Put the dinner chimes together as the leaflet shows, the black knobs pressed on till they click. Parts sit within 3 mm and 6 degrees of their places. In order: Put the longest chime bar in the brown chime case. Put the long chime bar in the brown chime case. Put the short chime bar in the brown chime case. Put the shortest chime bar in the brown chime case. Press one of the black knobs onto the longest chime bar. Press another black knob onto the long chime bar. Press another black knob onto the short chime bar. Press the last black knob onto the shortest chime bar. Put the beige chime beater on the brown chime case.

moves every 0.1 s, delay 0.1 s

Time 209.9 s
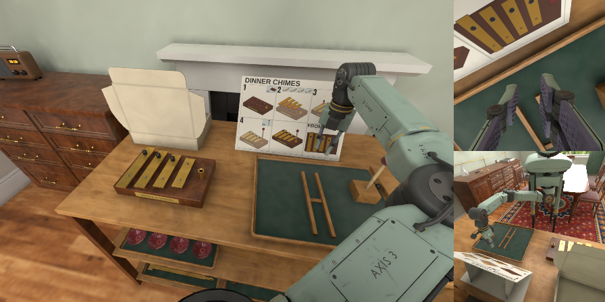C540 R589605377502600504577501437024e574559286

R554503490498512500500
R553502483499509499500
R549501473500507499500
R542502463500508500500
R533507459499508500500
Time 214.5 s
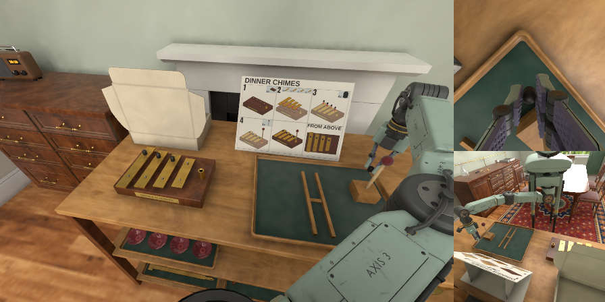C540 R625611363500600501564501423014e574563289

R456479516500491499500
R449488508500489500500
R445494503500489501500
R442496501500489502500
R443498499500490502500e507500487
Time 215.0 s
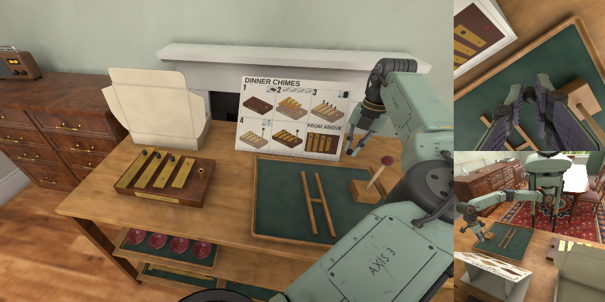C540 R602601370502600501575499434014e574557285

R444499499500491502500
R442499499499491501500
R443498499499491501500
R442498499500491501500
R443498499500492501500
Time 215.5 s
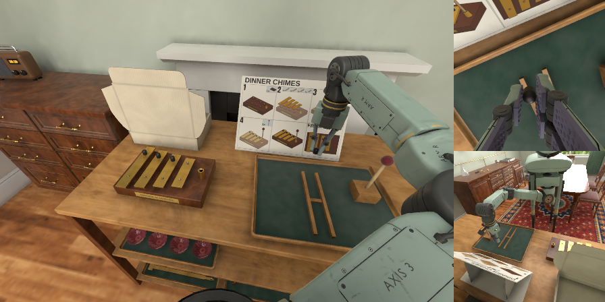C540 R573600370501600500585499448014e576555281

R443498499500492501500
R442498499499492501500
R442498499499492501500
R444498500500492501500
R443498499500491501500
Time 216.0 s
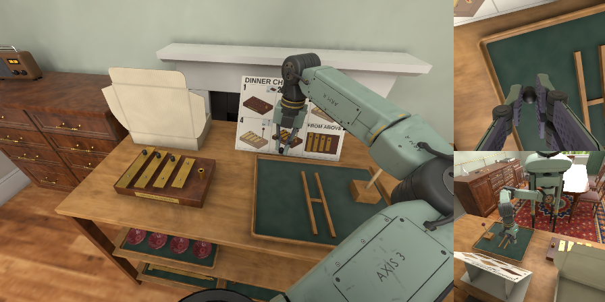C540 R543598369501600500592499461014e573553285

R444498499500491501500
R443498500500491500500e484499523
R443498500500492500500
R444498499500492501500
R444498499500492501500
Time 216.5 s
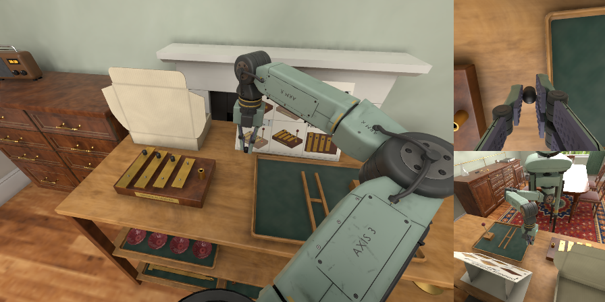C540 R513598369501600500597499476014e565551297

R444498499500492501500
R443498499500491500500
R446500499500488500500
R448502499500487500500
R452509499500491501500
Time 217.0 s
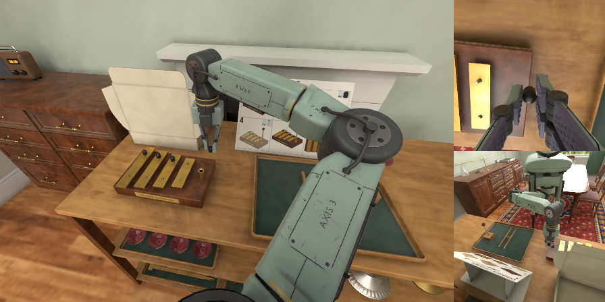C540 R484597369500600500600500493014e551549310

R457516499
R470521500
R484520500
R495514500
hold
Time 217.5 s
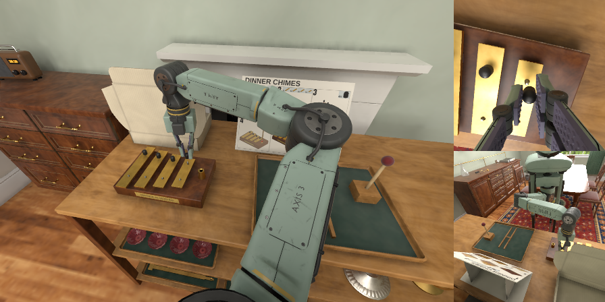C540 R466604369500600500600500501014e540552318

R500501500
hold
hold
hold
R501503501501500500500
R501505502
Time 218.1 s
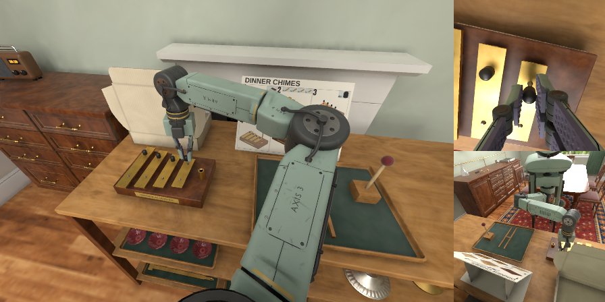C540 R465606369500600500600500501014e540553319

R500507502
R500507501
R500508500
R500509500
R500510500
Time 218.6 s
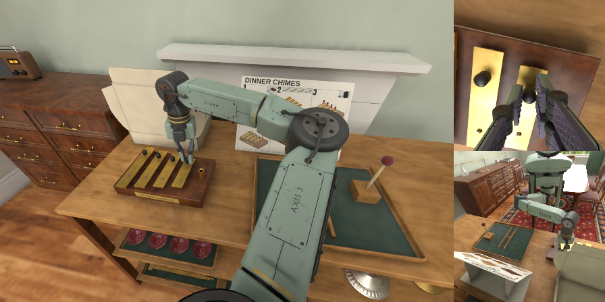C540 R465610369500600501600500501014e541554319

R500510500
R500512500
R500514500500500499500
R500510500
R500504500
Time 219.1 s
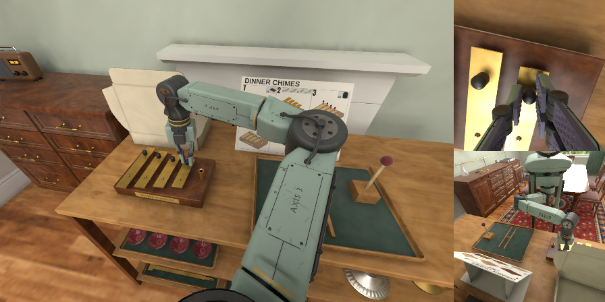C540 R465612370500600502600500500015e541555320

R500500500
R500497500
R500496500
hold
hold
R500499500
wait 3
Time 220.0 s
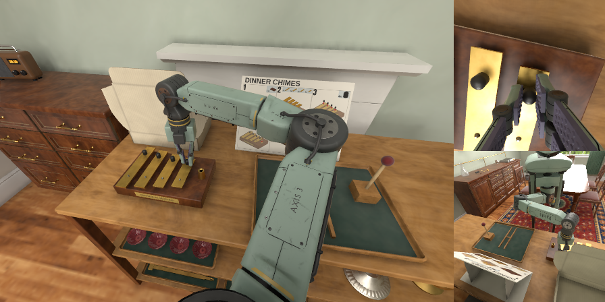C540 R465612369500600501600500500014e541555319

R500500500
hold
hold
R500500500500500500500
R500500500500500500513
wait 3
R500497500
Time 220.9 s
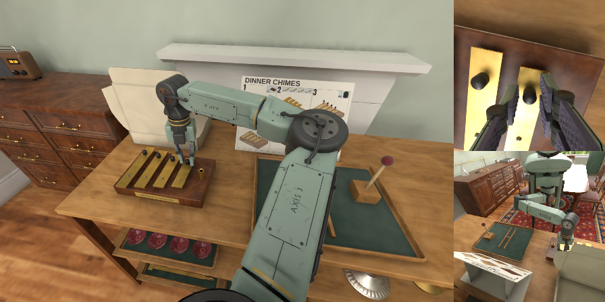C540 R465612369500600501600500500027e541555319

R500485500
R504473499
R517465497
R531465495500501500524
R543472493501506499500
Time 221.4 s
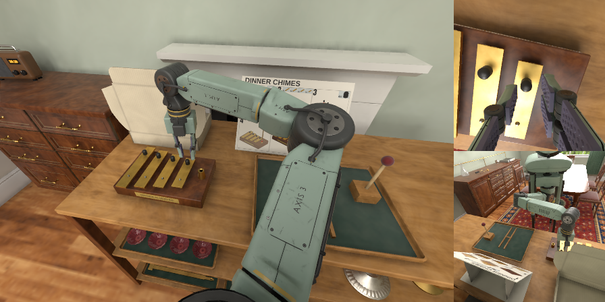C540 R468602369500600502600500501027e542550317

R550480492503511498500
R553487491503512498500
R556488490503511498500
R556490490502510499500
R555490491502510499500
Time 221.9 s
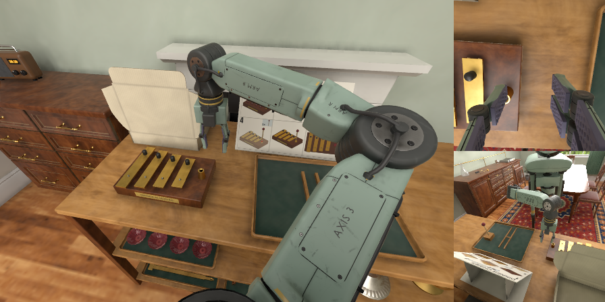C540 R494592364503600506599498484051e558544300

R556491491502510498500
R556491491503509498500e523501465
R556490490503509498500e521503465
R556490490502510498500
R556490491502510498500
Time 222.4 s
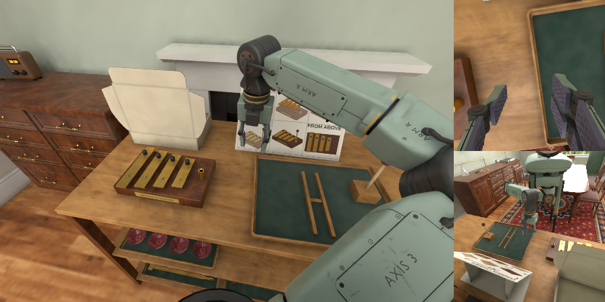C540 R523586359506599511595498467051e571544281

R557490491502510498500
R555491491503509499500
R555491491503509499500
R556490490502509498500
R557490490502510498500
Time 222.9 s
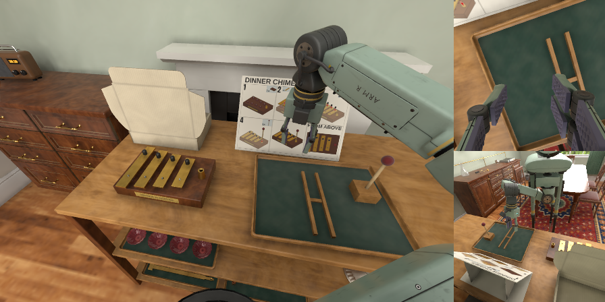C540 R552581354510598514587498452051e578545264

R557490490503510498500
R557490490503510498500
R557490490503510498500
R557491490503510498500
R554492491504512498500
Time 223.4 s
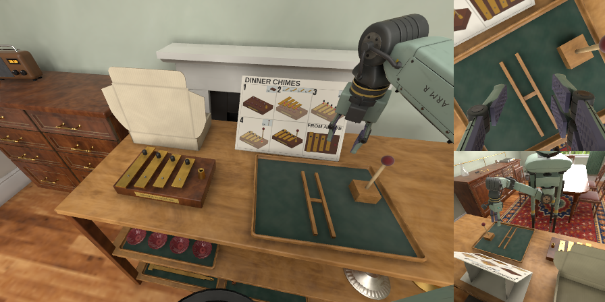C540 R582576349515597516578499437051e580545253

R551494492504513497500
R549499492503510498500
R544506493501505499500
R532513495500502499500
R518516498
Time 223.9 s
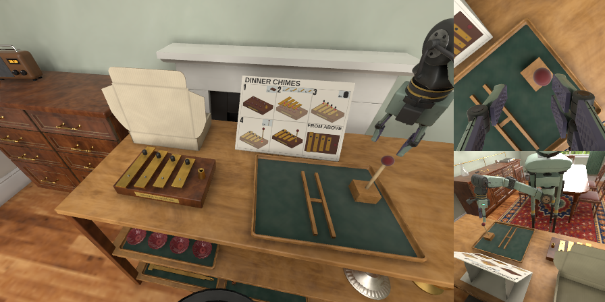C540 R608574344520596518565500424051e581546249

R507512499
R501505500
R499501500
hold
hold
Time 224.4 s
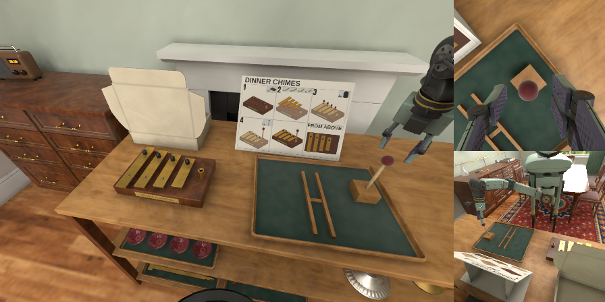C540 R613579343521596518565500424051e582549248

R500509501
R500518502
R500525502
R500525501501500500500
R500520500
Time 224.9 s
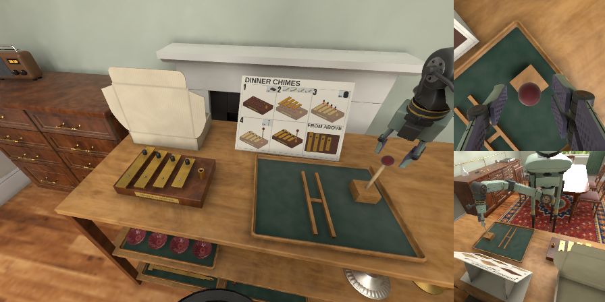C540 R613585344521596518565500424051e583552248

R500515500
R500508500
hold
hold
R500500500500500500465
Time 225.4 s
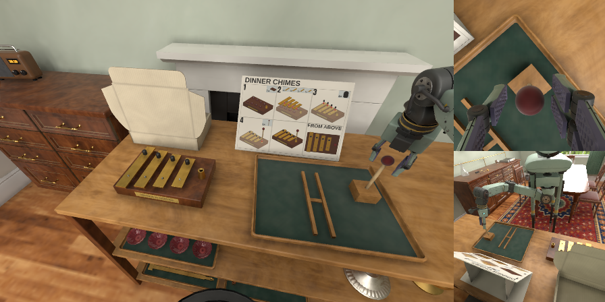C540 R613592344521596519565500424051e584555246

hold
hold
hold
hold
hold
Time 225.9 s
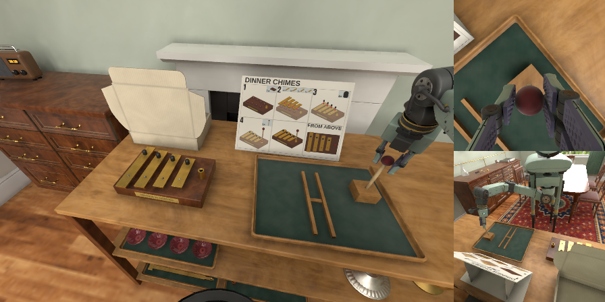C540 R613592344521596519565500424027e584555246

hold
hold
hold
hold
R500489500
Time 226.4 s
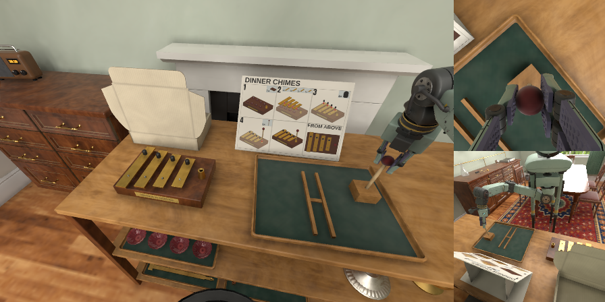C540 R613592344521596519565500424025e584555246

R500478500
R500468500
R498464501e495485509
R487464502e495486508
R474466502e494483506
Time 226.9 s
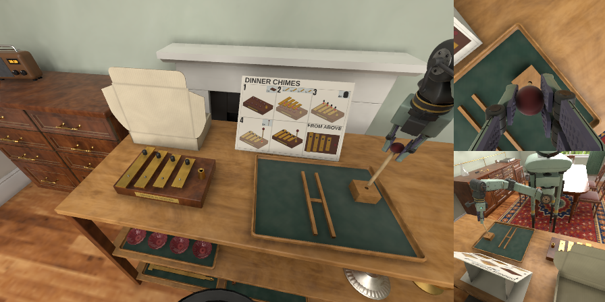C540 R612579344521596519565501424025e582550248

R461474503500496500500e494485501
R454484504500492500500
R448493506500489500500
R445496506500488500500
R442497505501488501500
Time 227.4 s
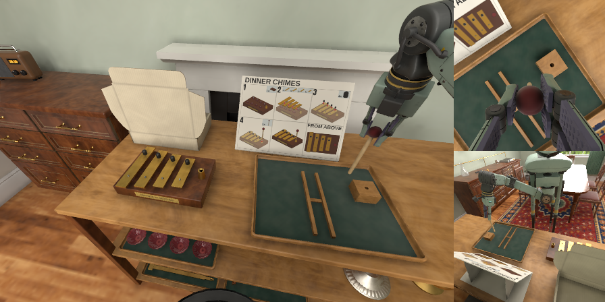C540 R590569346520596521573500432025e580544249

R444498505501490501500
R444498505500490501500
R443498506500490500500e499501517
R443498506500490500500e499504521
R445498505500491501500e498504524
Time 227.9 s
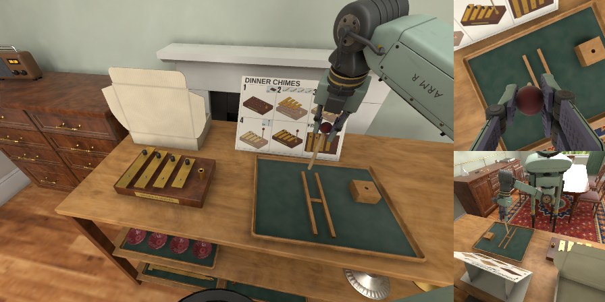C540 R560568349516595526585500447025e579542253

R445498505500491501500e496500524
R442498505501491500500e493495525
R444498505501491500500e490494526
R444497505501490500500e489498531
R445497506500490501500e488502537
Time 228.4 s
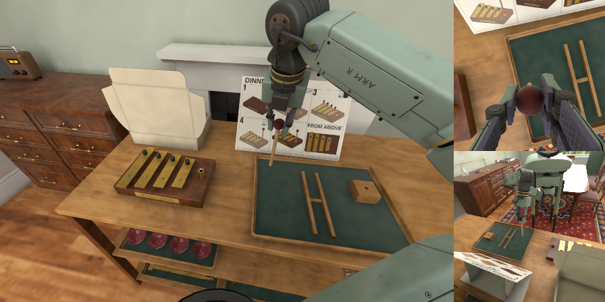C540 R531566352512595529592500462025e576541266

R444498506500491500500e485499537
R444498505501491500500
R443498505501490500500
R446499505501488500500
R449501505501486500500
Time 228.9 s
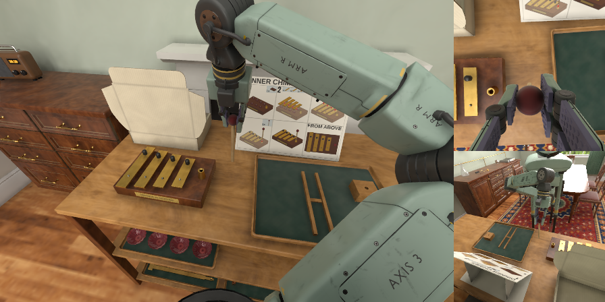C540 R501565355507595531598500479025e567538284

R452506504499489501500
R455512504498495501500
R468516503497499501500
R481518501497499501500
R494512500
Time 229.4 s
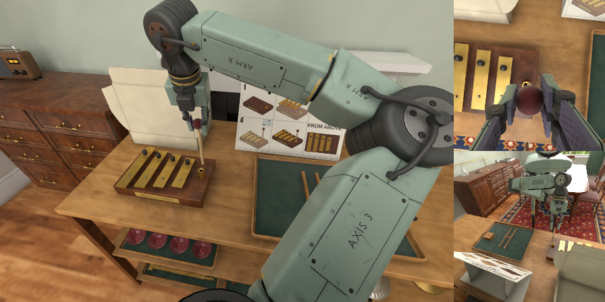C540 R479570357503596529600500491025e555535297

R499506500
R500501500
hold
R500500500
hold
R500501500e500503503
R500506499e501508505
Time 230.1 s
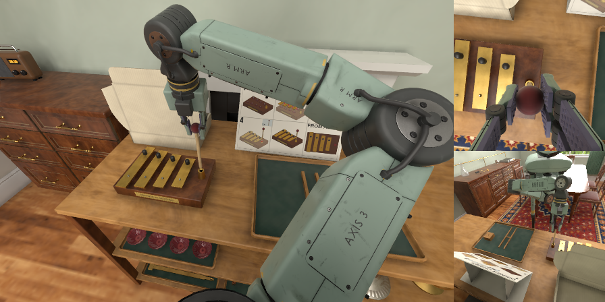C540 R478573357502596528600501491025e555536299

R499511498e502513507
R500514498e502515508
R500515499e502515508
R500515500e502512505
R500515500e502509503
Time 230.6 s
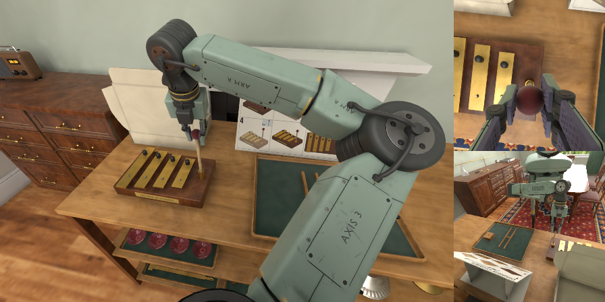C540 R478579356502596528600500491025e556543302

R500513499e502506501
R500510499e502505501
R500506500
R500502500499500500500
hold
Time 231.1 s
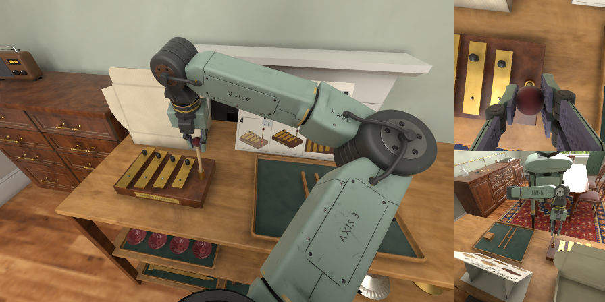C540 R478584356502596528600500491025e557546303

hold
R500502500500500500520
hold
hold
hold
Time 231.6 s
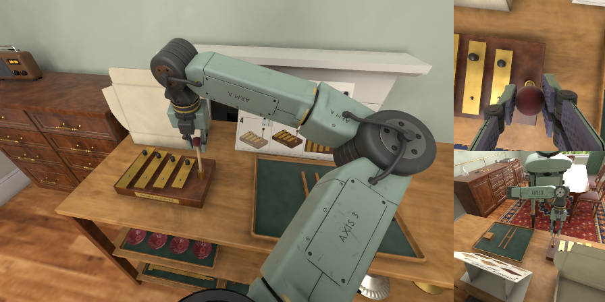C540 R478585356502596528600500491031e557546303

hold
hold
R500494499500500500535
R500484496
R500472490
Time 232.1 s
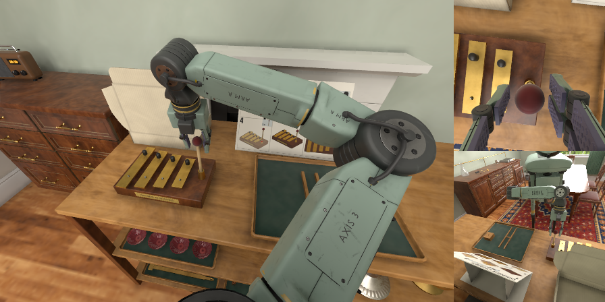C540 R478584356502596528600500491045e557546303

R501462482
R503463475
R506473468
R507485469
R506493477
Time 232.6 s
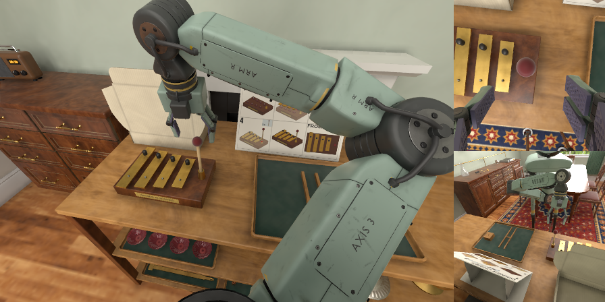C540 R479568346502596528600500491080e558538297

R504497487
hold
R501500499
hold
hold
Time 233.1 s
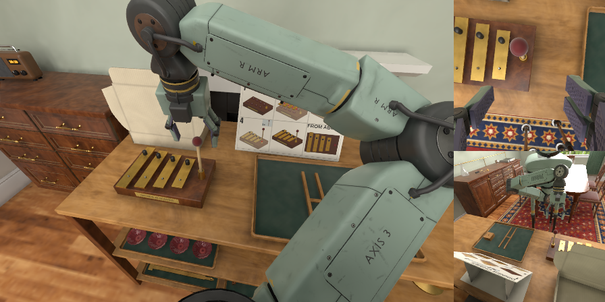C540 R481566339502596528600500491080e560538293

hold
hold
hold
hold
hold
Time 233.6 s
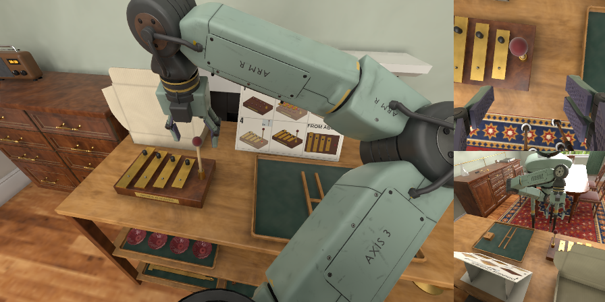C540 R481566339502596528600500491080e560538293

hold
hold
hold
hold
hold
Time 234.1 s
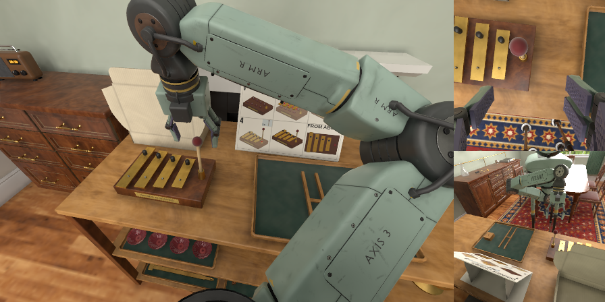C540 R481566339502596528600500491080e560538293

done
